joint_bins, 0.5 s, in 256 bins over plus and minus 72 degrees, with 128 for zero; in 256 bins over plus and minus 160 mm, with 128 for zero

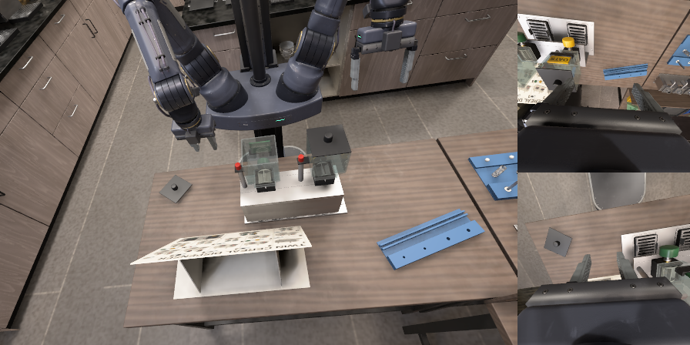R joints -23 17 -17 112 -14 61 20, 375 -188 245, -10 3 -99, 7 100 2, 47. L joints -12 -12 -8 107 -24 67 7, 378 298 403, 34 1 -94, 0 100 0, 108. Torso joints 572. Base. Camera 896 22 832, -56 -7 -83, 6 99 -13

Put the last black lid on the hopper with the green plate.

158 134 116 138 125 92 104 110 128 128 128 128 128 128 128 250 128 128 128 128
